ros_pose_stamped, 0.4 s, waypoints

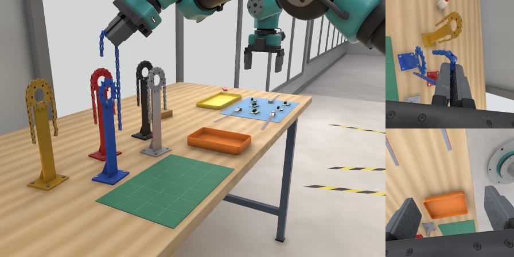R 663 -439 226, 0 -1 -100, -100 1 0, 94. L 830 65 337, 49 55 -67, 86 -20 47, 5. Camera 276 618 377, 50 -81 -32, -85 -53 1
right_pose: {position: {x: 0.6627, y: -0.4391, z: 0.2261}, orientation: {x: 0.703, y: -0.711, z: 0.004, w: 0.000}}
right_gripper: {position: 0.0937}
left_pose: {position: {x: 0.8298, y: 0.0646, z: 0.3375}, orientation: {x: -0.661, y: -0.632, z: -0.404, w: 0.032}}
left_gripper: {position: 0.0054}

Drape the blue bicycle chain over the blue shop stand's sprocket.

right_pose: {position: {x: 0.6627, y: -0.4389, z: 0.2261}, orientation: {x: 0.703, y: -0.711, z: 0.004, w: 0.000}}
left_pose: {position: {x: 0.8269, y: 0.0804, z: 0.3370}, orientation: {x: -0.661, y: -0.632, z: -0.404, w: 0.033}}
left_gripper: {position: 0.0002}
